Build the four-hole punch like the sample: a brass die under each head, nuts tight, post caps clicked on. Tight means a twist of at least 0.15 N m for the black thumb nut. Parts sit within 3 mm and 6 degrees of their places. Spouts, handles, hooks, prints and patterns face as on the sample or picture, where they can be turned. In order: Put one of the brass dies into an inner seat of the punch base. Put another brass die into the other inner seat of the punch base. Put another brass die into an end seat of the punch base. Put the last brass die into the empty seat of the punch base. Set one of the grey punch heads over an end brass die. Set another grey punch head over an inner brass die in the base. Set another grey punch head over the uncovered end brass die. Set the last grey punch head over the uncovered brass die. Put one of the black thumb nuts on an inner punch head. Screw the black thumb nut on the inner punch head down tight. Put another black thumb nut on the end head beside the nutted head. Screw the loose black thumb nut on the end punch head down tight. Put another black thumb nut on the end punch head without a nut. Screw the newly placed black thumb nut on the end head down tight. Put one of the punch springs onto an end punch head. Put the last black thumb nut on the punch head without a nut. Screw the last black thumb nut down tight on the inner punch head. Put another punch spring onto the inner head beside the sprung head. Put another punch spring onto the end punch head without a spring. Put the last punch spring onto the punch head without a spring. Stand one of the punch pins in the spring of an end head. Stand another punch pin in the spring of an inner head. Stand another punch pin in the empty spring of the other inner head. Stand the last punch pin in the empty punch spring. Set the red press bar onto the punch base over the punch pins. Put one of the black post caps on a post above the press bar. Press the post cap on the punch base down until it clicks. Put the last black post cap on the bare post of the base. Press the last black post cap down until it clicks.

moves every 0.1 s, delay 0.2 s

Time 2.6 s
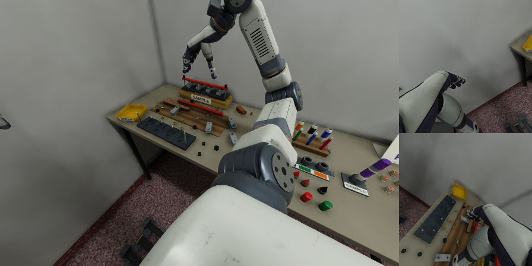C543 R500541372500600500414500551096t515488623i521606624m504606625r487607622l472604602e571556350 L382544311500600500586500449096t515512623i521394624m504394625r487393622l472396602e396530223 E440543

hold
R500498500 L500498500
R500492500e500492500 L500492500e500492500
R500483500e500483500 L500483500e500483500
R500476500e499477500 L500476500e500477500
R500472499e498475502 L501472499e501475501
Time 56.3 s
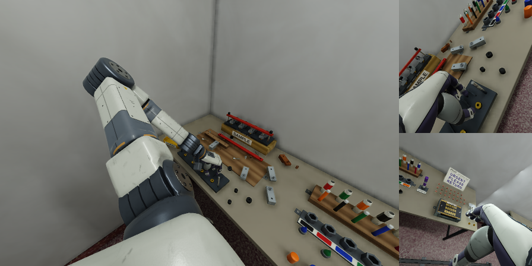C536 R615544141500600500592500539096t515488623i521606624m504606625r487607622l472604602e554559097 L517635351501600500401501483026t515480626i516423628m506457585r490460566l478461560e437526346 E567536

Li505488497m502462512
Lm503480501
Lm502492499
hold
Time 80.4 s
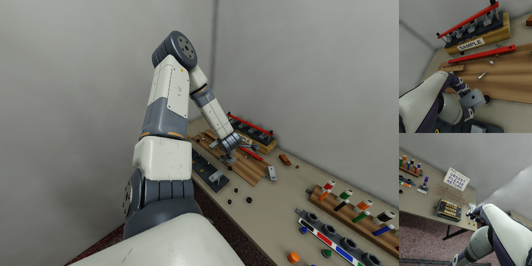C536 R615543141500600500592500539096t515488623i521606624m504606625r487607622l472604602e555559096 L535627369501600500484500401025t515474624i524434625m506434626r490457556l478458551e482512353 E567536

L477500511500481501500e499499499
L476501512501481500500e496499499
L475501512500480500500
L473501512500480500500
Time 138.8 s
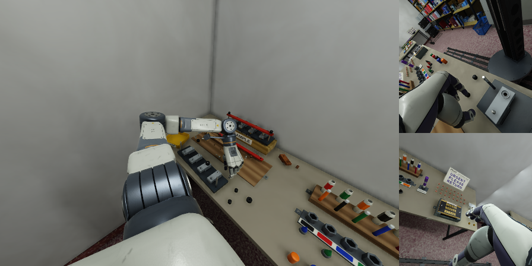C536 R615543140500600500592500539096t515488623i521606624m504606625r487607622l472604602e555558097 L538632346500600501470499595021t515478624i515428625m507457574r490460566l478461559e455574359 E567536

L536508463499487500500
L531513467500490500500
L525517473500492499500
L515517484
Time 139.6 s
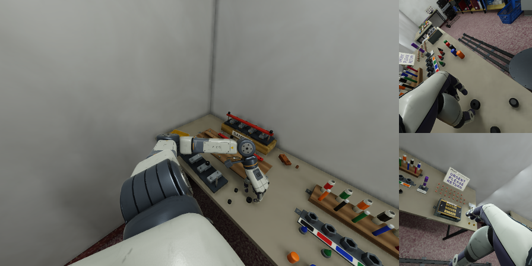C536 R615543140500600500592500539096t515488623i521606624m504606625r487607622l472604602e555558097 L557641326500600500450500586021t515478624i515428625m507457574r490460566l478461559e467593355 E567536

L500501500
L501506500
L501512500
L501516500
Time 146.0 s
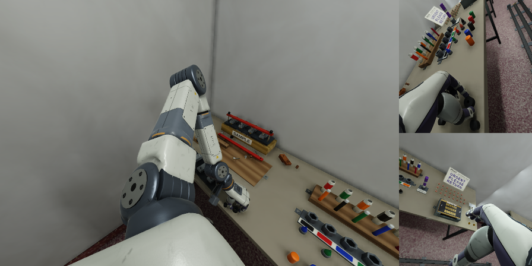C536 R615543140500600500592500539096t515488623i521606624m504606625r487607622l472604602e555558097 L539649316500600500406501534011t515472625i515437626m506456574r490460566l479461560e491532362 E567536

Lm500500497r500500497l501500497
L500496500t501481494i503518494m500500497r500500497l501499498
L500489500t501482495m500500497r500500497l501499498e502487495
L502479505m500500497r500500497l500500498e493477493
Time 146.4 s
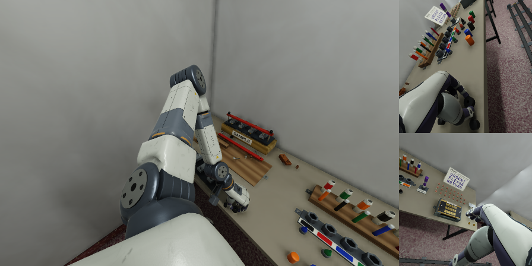C536 R615543140500600500592500539096t515488623i521606624m504606625r487607622l472604602e555558097 L539649316500600500406500534009t515471624i516438625m506456570r490460562l479460556e491531361 E567536

L505470515t502482495m500500497r500500497l500500498
L508469528
L510476540m500500497r500499498l500499498
L511484547
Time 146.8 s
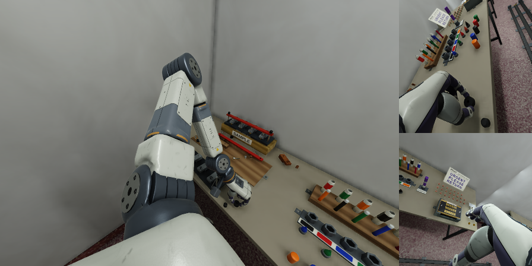C536 R615543140500600500592500539096t515488623i521606624m504606625r487607622l472604602e554559097 L541638322501600500406501534009t515471624i517438626m506456567r490460559l479460553e483521358 E567536

L511489550m500500497l500499498
L509492550m500499498r499499499
L505493551
L494495548
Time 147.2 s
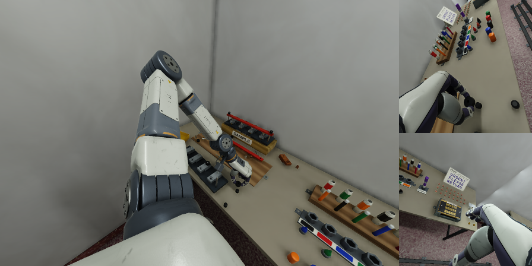C536 R615543140500600500592500539096t515488623i521606624m504606625r487607622l472604602e554559096 L546633342500600499406501534009t515471624i517438626m506456563r490459557l478459551e469525358 E567536

L478496541r500499499
L467500525501501500500
L462502510
L467504500
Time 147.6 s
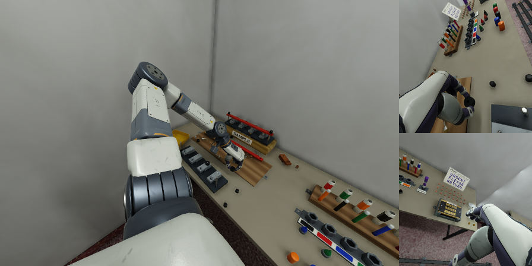C536 R615543140500600500592500539096t515488623i521606624m504606625r487607622l472604602e554559096 L539631358501600500406501535010t515471624i517438626m506455563r490458556l478459551e456530357 E567536

L478504497
L490504498500500501500
L496503500
Lt503482495r500499499
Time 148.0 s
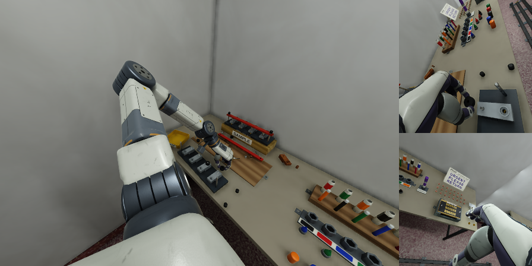C536 R615543140500600500592500539096t515488623i521606624m504606625r487607622l472604602e555559097 L529633358501600500406501535010t515471624i517438626m506455563r490458556l478459551e450529355 E567536

hold
hold
L498500499
L496500499
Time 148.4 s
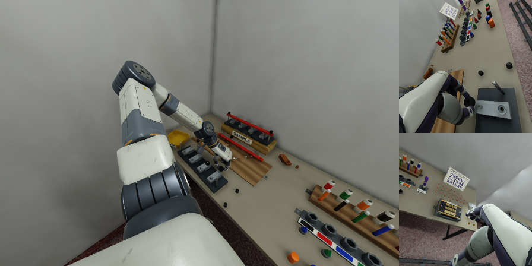C536 R615543140500600500592500539096t515488623i521606624m504606625r487607622l472604602e555559097 L529633358500600500406500535010t516471624i517438626m506455563r490457556l478459551e450529354 E567536

L495500499
L495500499
hold
hold
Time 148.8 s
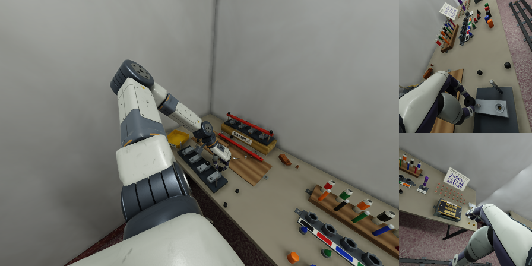C536 R615543140500600500592500539096t515488623i521606624m504606625r487607622l472604602e554559097 L527633358500600500406500535010t516471624i517438626m506455563r490457556l478459551e449528354 E567536

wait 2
L498501499
L496503498
L495503498
L496503497
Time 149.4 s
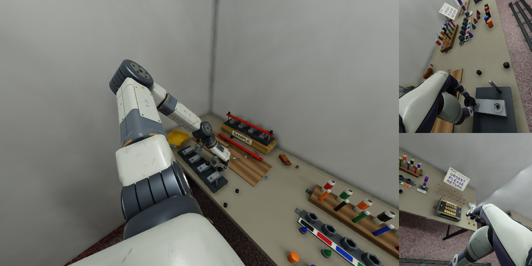C536 R615543140500600500592500539096t515488623i521606624m504606625r487607622l472604602e554559097 L526633358500600500406500535010t516471624i517438626m506455563r490457556l478459551e449528354 E567536

L497504498
L498505499
L499506500
L500506500
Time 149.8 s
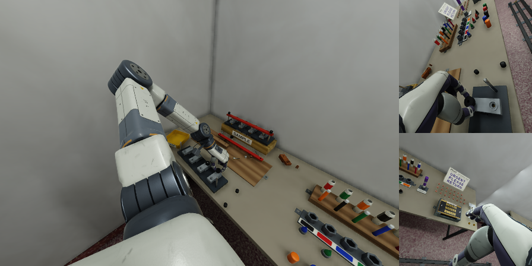C536 R615543140500600500592500539096t515488623i521606624m504606625r487607622l472604602e554559097 L524635357500600500406500535010t516471624i517438626m506455563r490457556l478459551e448529354 E567536

L500506500
L500505500
L500504500
hold
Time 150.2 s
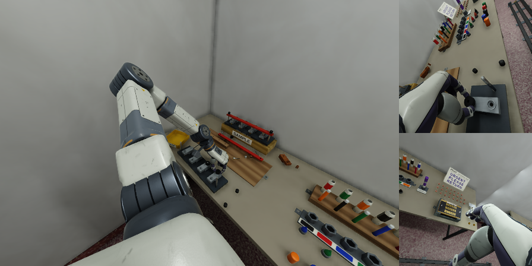C536 R615543140500600500592500539096t515488623i521606624m504606625r487607622l472604602e554559097 L524637357500600500406500535010t516471624i517438626m506455563r490457556l478459551e449530354 E567536

hold
Lt502487496i501513496
Lt500496499i500504499
Lt500501500i500499500
Lt500503500i500497500
Lt500505500i500494500m500500501r500500501
Lt500506500i500492500m500499504r500501502l501502503
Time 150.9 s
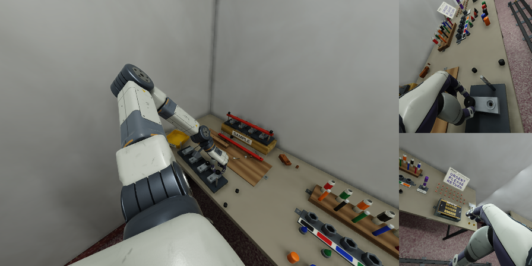C536 R615543140500600500592500539096t515488623i521606624m504606625r487607622l472604602e555559097 L524638357500600500406500535013t516473625i516436626m506455563r490457556l478459551e449531355 E567536

Lt499502500i499495500m500500506r500502506l500502505
Lm500500506r500501504l500501504
L500499502i499501500m500501505r500501506l500500502
L498499509t500499500r500501505l500500502
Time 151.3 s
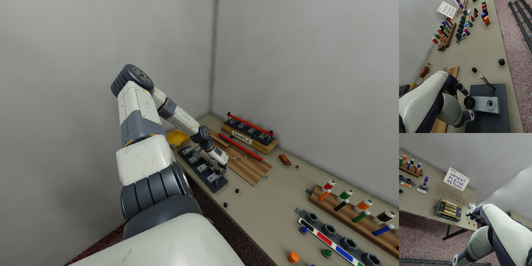C536 R615543140500600500592500539096t515488623i521606624m504606625r487607622l472604602e554559097 L524638357500600500406500535020t515477625i516429626m506455569r490459560l478461555e449531355 E567536

L495500512t500499500m500500502
L488501497m500500502
L486500482m500500502r500500501l500500502
L499499478
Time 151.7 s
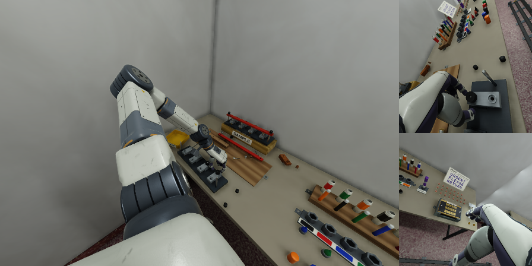C536 R615543140500600500592500539096t515488623i521606624m504606625r487607622l472604602e554559096 L522638359500600500406500535019t515476625i515428626m506456572r490460565l478461557e447531354 E567536

L513500487i501507499m500500501
L522500507l501500501e510509508
L519501523i500501499m500500501e508514508
L503500523
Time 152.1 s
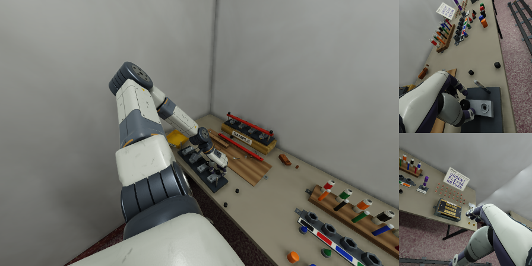C536 R615543140500600500592500539096t515488623i521606624m504606625r487607622l472604602e555559097 L525638355500600500406500535019t517477625i515431626m506456573r490460566l478461559e450530355 E567536

L487500512t496495499
L478500492
L481499478
L497500477i500501500
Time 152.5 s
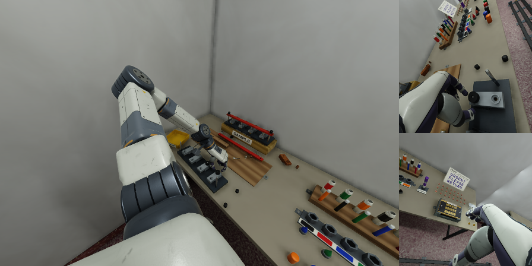C536 R615543140500600500592500539096t515488623i521606624m504606625r487607622l472604602e554558096 L522638359500600500406500535018t515476624i515429625m506456574r490460566l479461559e447531354 E567536

L513500488i501505500
L523500508
L519501523i500501500
L504500523
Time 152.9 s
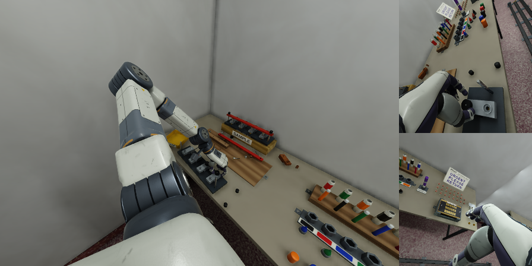C536 R615543140500600500592500539096t515488623i521606624m504606625r487607622l472604602e555559097 L525638355500600500406500535022t517480625i515430625m506456574r490460566l479461559e450530355 E567536

L486500511t499495500
L477499492t500499500
L481499477
L498500478
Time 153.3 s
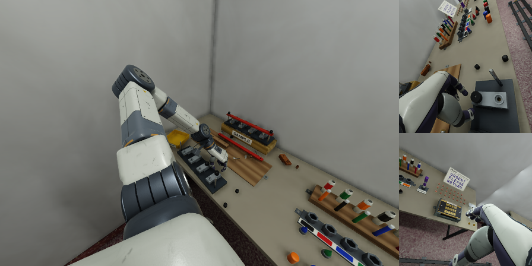C536 R615543140500600500592500539096t515488623i521606624m504606625r487607622l472604602e554558096 L522638359500600500406500535017t515475624i515431625m506456574r490460566l479461559e448530354 E567536

L514501489
L523501508
L519501522
L503500523
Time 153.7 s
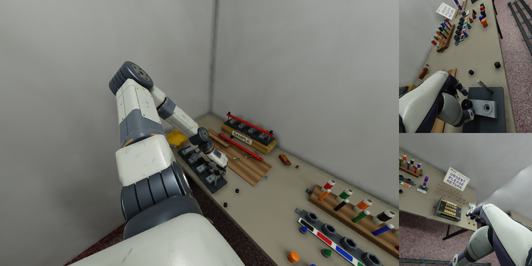C536 R615543140500600500592500539096t515488623i521606624m504606625r487607622l472604602e555559097 L525638355500600500406500535022t517480625i515430625m506456574r490460566l479461559e450530355 E567536

L487500511t498495499
L478499492
L481499478t500499500
L498499478t500501500
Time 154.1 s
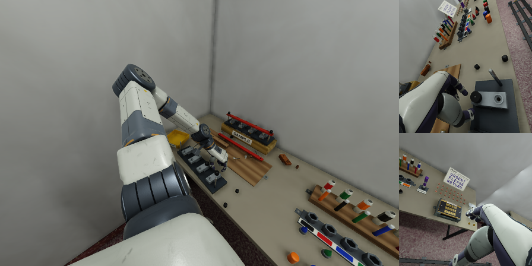C536 R615543140500600500592500539096t515488623i521606624m504606625r487607622l472604602e554558096 L522638359500600500406500535018t515476624i515430625m506456574r490460566l479461559e448530354 E567536

L514501488
L523501508
L519501523
L503500523t498495500
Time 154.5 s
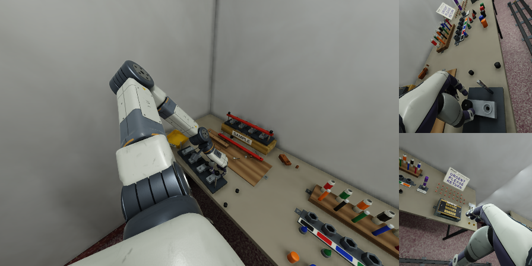C536 R615543140500600500592500539096t515488623i521606624m504606625r487607622l472604602e555559097 L525638355500600500406500535022t517480625i515430625m506456574r490460566l479461559e451529355 E567536

L486500511
L477499492t500498500
L481499478
L498500478
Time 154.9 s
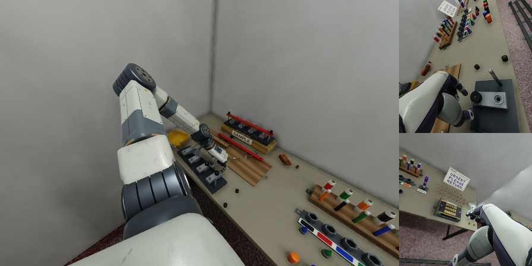C536 R615543140500600500592500539096t515488623i521606624m504606625r487607622l472604602e554558096 L522638359500600500406500535018t515476624i515430625m506456574r490460566l479461559e449529354 E567536

L515501488
L523500509e511508508
L519500523
L503500523
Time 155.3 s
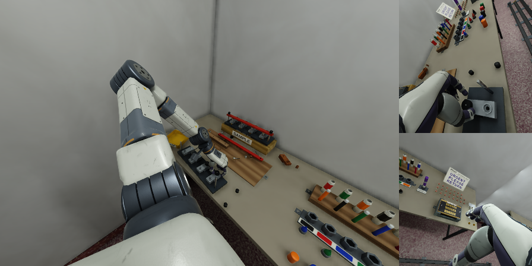C536 R615543140500600500592500539096t515488623i521606624m504606625r487607622l472604602e555558097 L525638355500600500406500535022t518480625i515430625m506456574r490460566l479461559e451529355 E567536

L486501511t498494499
L478500492t500499500
L481499478
L498499479
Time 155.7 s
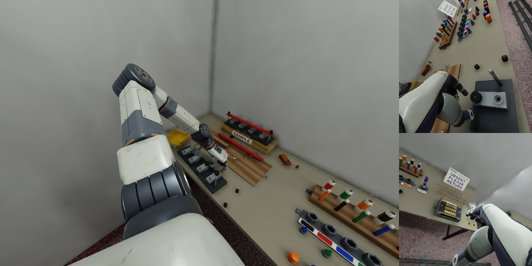C536 R615543140500600500592500539096t515488623i521606624m504606625r487607622l472604602e555558096 L522638359500600500406500535017t515475624i515430625m506456574r490460566l479461559e448530354 E567536

L514500489
L523500508
L519501522
L504500523
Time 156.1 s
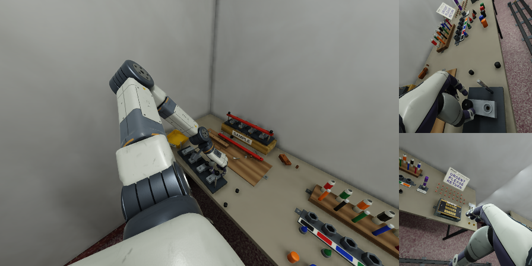C536 R615543140500600500592500539096t515488623i521606624m504606625r487607622l472604602e555558097 L525638355500600500406500535022t517480625i515430625m506456574r490460566l479461559e451529355 E567536

L487501511t498494499
L477500492t499498500
L481499478
L498499479t500501500
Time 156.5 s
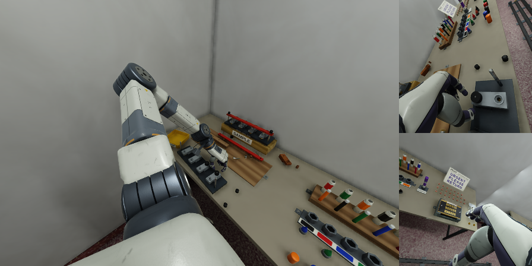C536 R615543140500600500592500539096t515488623i521606624m504606625r487607622l472604602e554558096 L522638359500600500406500535017t515475624i515430625m506456574r490460566l479461559e449529354 E567536

L514500488
L522500508
L519501522
L504500523t498496499
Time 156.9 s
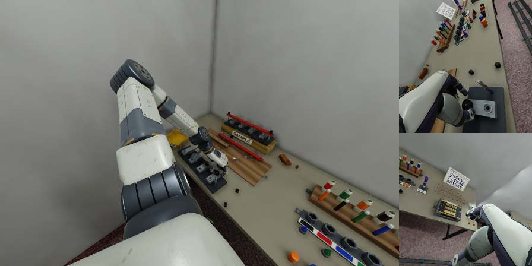C536 R615543140500600500592500539096t515488623i521606624m504606625r487607622l472604602e555558097 L525638355500600500406500535022t517480625i515430625m506456574r490460566l479461559e451528355 E567536

L487500512t498494499
L477500492t500498500
L480500479
L498500486
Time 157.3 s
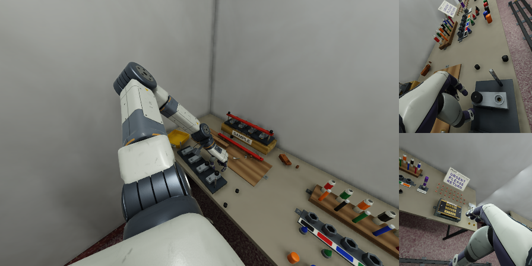C536 R615543140500600500592500539096t515488623i521606624m504606625r487607622l472604602e554558096 L522638359500600500406500535018t515475624i515430625m506456574r490460566l479461559e449529354 E567536

L512501499
L513501505i501504500
Li500501500
hold
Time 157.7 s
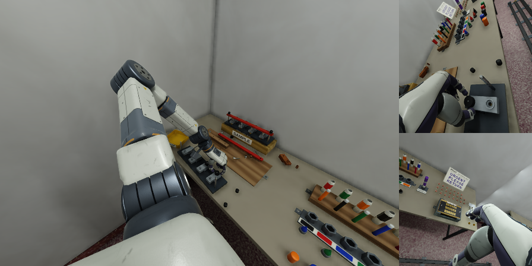C536 R615543140500600500592500539096t515488623i521606624m504606625r487607622l472604602e554558097 L524638357500600500406500535018t515476624i515430625m506456574r490460566l479461559e451528355 E567536

hold
L500500501
L498500507
L495500510
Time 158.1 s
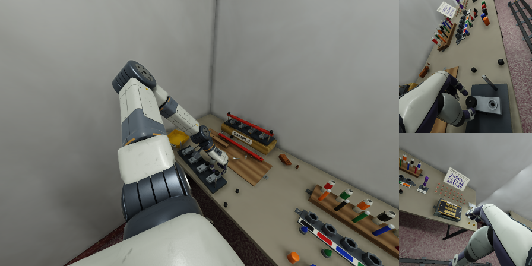C536 R615543140500600500592500539096t515488623i521606624m504606625r487607622l472604602e555558097 L524638357500600500406500535018t515476624i515431625m506456574r490460566l479461559e451529355 E567536

L488499497
L484499481
L496499478
L510500487
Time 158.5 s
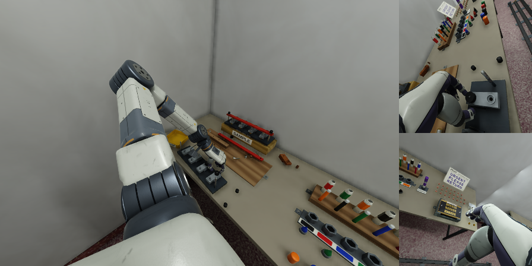C536 R615543140500600500592500539096t515488623i521606624m504606625r487607622l472604602e555558096 L520638355500600500406500535020t515476624i514426626m506456574r490460566l479461559e448527353 E567536

L520501507
L520501522
L505500522t499500500
R500500501 L490500512t497496499
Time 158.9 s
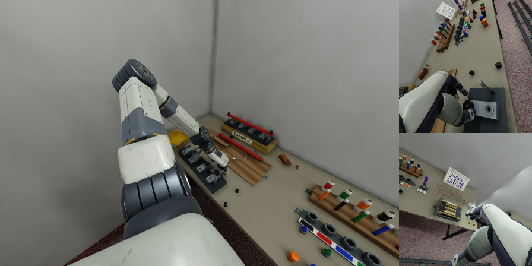C536 R615543140500600500592500539096t515488623i521606624m504606625r487607622l472604602e555558097 L526638356500600500406500535022t518480625i515430626m506456574r490460566l479461559e452528355 E567536

L479500493
L480499478
L496499478
L511500488i501505499
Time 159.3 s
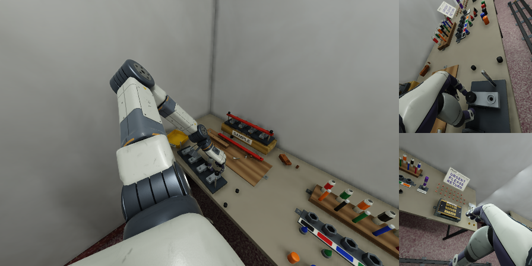C536 R615543140500600500592500539096t515488623i521606624m504606625r487607622l472604602e555558097 L520638355500600500406500535020t515476624i514426626m506456574r490460566l479461559e449527353 E567536

L521501507e511508508
L519501522e509511508
L505500523
L490500513t497495500
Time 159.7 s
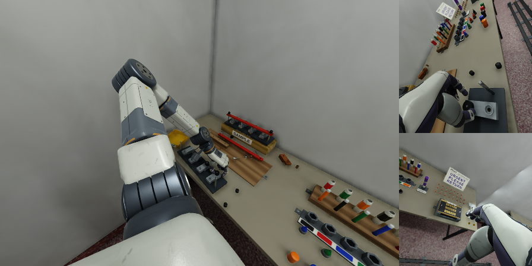C536 R615543140500600500592500539096t515488623i521606624m504606625r487607622l472604602e555558097 L526638356500600500406500535022t517480625i515431625m506456574r490460566l479461559e452529355 E567536

L480500493t499498500
L480499478
L495499477
L510501487i501505500
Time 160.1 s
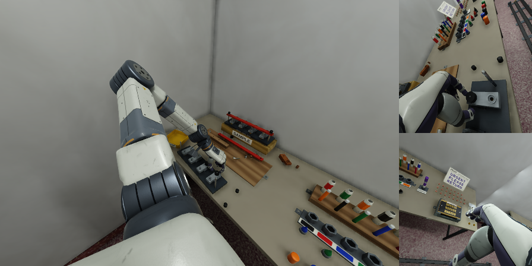C536 R615543140500600500592500539096t515488623i521606624m504606625r487607622l472604602e555558096 L520638356500600500406500535020t515475624i514426626m506456574r490460566l479461559e448527353 E567536

L520501508t500501500
L520501521
L506501514
L492501499t498496500
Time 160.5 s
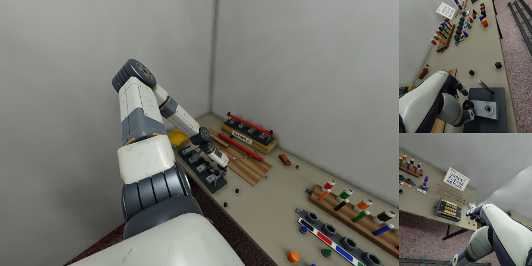C536 R615543140500600500592500539096t515488623i521606624m504606625r487607622l472604602e555558097 L526638356500600500406500535022t517480625i515431626m506456574r490460566l479461559e452528355 E567536

L489500493
L495499496t500499500
hold
hold
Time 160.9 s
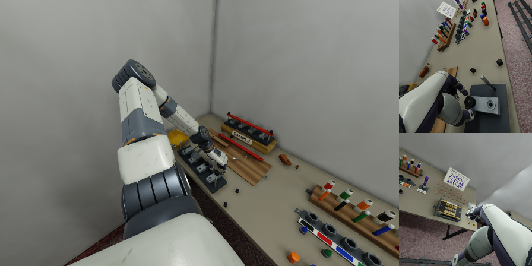C536 R615543140500600500592500539096t515488623i521606624m504606625r487607622l472604602e555558097 L523638356500600500406500535018t515476625i515431626m506456574r490460566l479461559e451528355 E567536

hold
hold
L499499508
L497499514
